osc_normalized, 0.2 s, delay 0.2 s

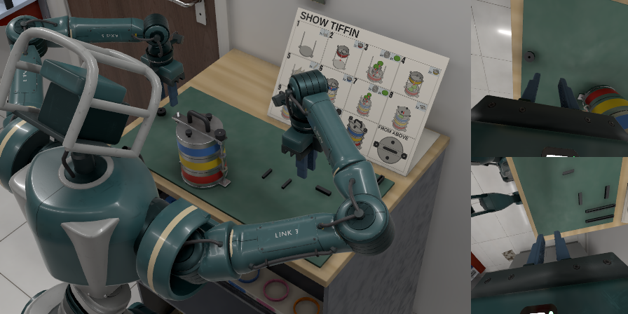R 390 -240 199, 0 0 -100, 100 -1 0, 20. L 480 261 103, 1 0 -100, -4 -100 0, 37. Base. Camera -457 -809 1177, 55 49 -68, 63 -77 -6

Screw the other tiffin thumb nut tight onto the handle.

[0.000, 0.000, 0.000, 0.000, 0.000, 0.000, 0.63, 0.019, 0.053, -0.041, -0.001, 0.002, 0.224, 0.33, 0.000, 0.000, 0.000]
